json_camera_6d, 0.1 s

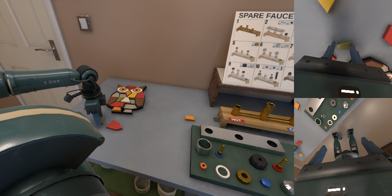R 259 11 136, 0 82 57, 71 40 -58, 110. L -212 90 603, 1 82 57, -18 -56 81, 47. Base. Head 45 34. Camera 438, 0 -82 -57
{"right": {"position": [0.259, 0.011, 0.136], "rotation": [0.707, -0.400, 0.584, 0.707, 0.400, -0.582], "gripper": 0.110}, "left": {"position": [-0.212, 0.090, 0.603], "rotation": [-0.984, 0.110, -0.143, -0.180, -0.557, 0.811], "gripper": 0.047}, "base": [0.000, 0.000, 0.000], "head": [0.785, 0.601]}

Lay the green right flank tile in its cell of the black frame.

{"right": {"position": [0.259, 0.011, 0.136], "rotation": [0.707, -0.400, 0.584, 0.707, 0.400, -0.582], "gripper": 0.110}, "left": {"position": [-0.212, 0.090, 0.603], "rotation": [-0.984, 0.110, -0.143, -0.180, -0.556, 0.811], "gripper": 0.034}, "base": [0.000, 0.000, 0.000], "head": [0.785, 0.601]}
